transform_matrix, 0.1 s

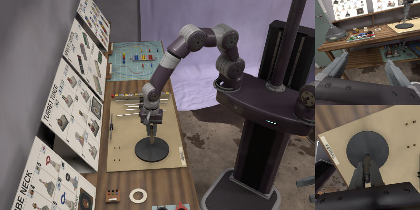R 414 -365 119, -1 0 -100, 57 -82 -1, 17. L 314 294 113, 67 -71 -22, -73 -59 -35, 94. Base. Camera 1255 293 1075, -64 -48 -60, -60 80 1
right matrix: 0.821 0.570 -0.007 0.414 0.570 -0.821 0.002 -0.365 -0.005 -0.006 -1.000 0.119; gripper: 0.017
left matrix: -0.122 -0.730 0.673 0.314 -0.396 -0.586 -0.707 0.294 0.910 -0.353 -0.217 0.113; gripper: 0.094
base: 0.000 0.000 0.000

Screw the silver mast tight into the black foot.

right matrix: 0.988 0.152 -0.018 0.414 0.152 -0.988 0.000 -0.366 -0.018 -0.002 -1.000 0.120; gripper: 0.000
left matrix: -0.123 -0.730 0.673 0.314 -0.397 -0.585 -0.707 0.294 0.910 -0.354 -0.218 0.113
